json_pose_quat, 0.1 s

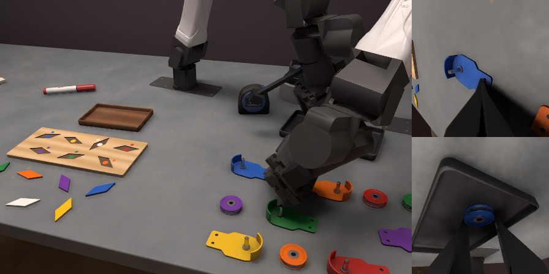R 157 66 21, -27 33 -90, -79 -61 1, 35. L 347 31 13, -4 -69 -72, 4 72 -69, 0. Camera 844 162 400, -75 -39 -53, -44 90 -3
{"right": {"position": [0.157, 0.066, 0.021], "rotation": [0.091, -0.875, 0.430, 0.200], "gripper": 0.035}, "left": {"position": [0.347, 0.031, 0.013], "rotation": [0.011, -0.028, -0.927, 0.375], "gripper": 0.000}}

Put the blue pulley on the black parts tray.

{"right": {"position": [0.157, 0.066, 0.019], "rotation": [0.092, -0.875, 0.430, 0.201], "gripper": 0.031}, "left": {"rotation": [0.011, -0.028, -0.927, 0.374]}}
